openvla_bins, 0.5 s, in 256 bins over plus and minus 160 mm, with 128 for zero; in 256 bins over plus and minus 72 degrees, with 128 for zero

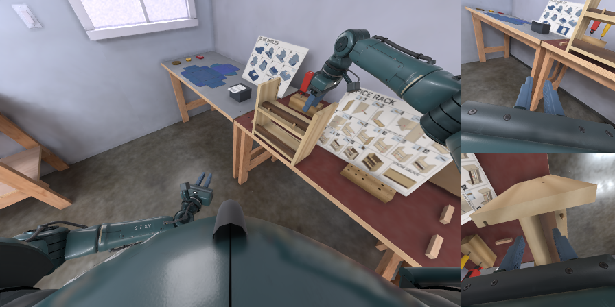R 308 -184 590, -9 55 83, -80 45 -39, 50. L -102 96 649, 24 -59 77, 97 19 -16, 20. Base. Head 0 49. Camera 1362, 0 -66 -75

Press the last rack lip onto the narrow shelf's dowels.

128 128 128 128 128 128 116 128 128 128 128 128 128 46 157 174 128 128 128
